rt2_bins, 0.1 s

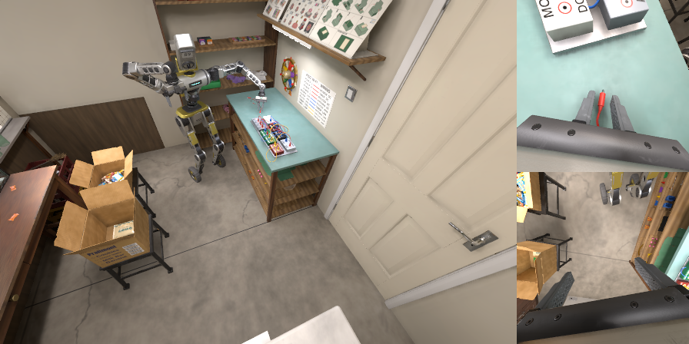R 370 -283 1219, 0 0 -100, 0 100 0, 110. L 342 522 837, 27 -38 -88, -81 -58 0, 29. Base. Camera 1604 -788 1882, -47 49 -73, 70 71 2

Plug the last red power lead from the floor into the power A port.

0 128 128 128 128 128 128 0 128 128 125 129 129 127 189 128 128 128
